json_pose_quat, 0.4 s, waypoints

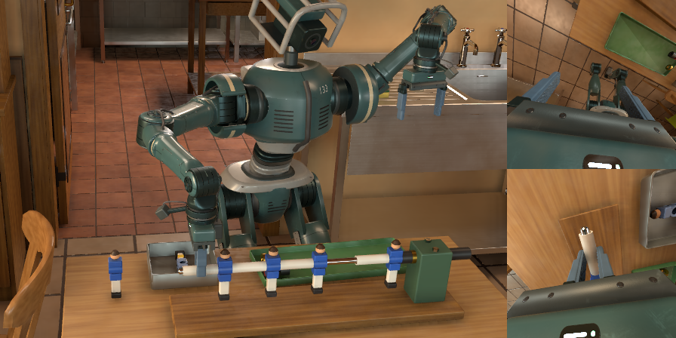R 543 -463 140, 1 -1 -100, -97 23 -1, 20. L 345 234 372, 0 0 -100, 0 -100 0, 110. Base. Camera 1870 -972 984, -83 39 -39, 41 91 5
{"right": {"position": [0.543, -0.463, 0.140], "rotation": [0.002, -0.622, 0.783, -0.006], "gripper": 0.020}, "left": {"position": [0.345, 0.234, 0.372], "rotation": [0.000, -1.000, -0.001, 0.000], "gripper": 0.110}, "base": [0.000, 0.000, 0.000]}

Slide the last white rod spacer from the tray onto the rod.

{"right": {"position": [0.546, -0.449, 0.139], "rotation": [0.003, -0.621, 0.784, -0.003], "gripper": 0.036}}
